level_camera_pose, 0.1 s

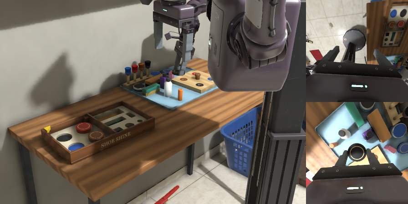R 122 627 1591, -20 98 -5, -27 -1 96, 58. L 52 315 940, 0 100 0, -56 0 83, 110. Base. Camera 734, 0 44 90, 100 -1 0
R531657648480598495473499596058 L513579485500600500444500583110 B500500500

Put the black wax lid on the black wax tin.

R521651648480598497480499598049
